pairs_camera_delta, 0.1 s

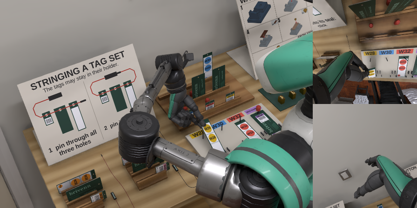R 230 -365 1338, -89 14 43, 8 -88 47, 96, tips 15 -12 123, 21 106 124, 4 106 125, -13 107 122, -28 104 102. L 133 61 1456, 71 70 0, 48 -49 -73, 0, tips 15 -40 124, 17 -51 125, 6 -45 65, -10 -42 57, -22 -41 52. Camera 1995, -7 -72 -69

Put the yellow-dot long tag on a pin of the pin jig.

R: position x=+0 y=+0 z=+0 | L: position x=+0 y=+2 z=+2 rotation rx=+0.0 ry=+0.1 rz=+0.1 thumb thumb_x=+2 thumb_y=-9 thumb_z=-3 index index_x=+1 index_y=+6 index_z=-2 middle middle_x=+0 middle_y=+0 middle_z=+0 ring ring_x=+0 ring_y=+0 ring_z=+1 little little_x=+0 little_y=+0 little_z=+0
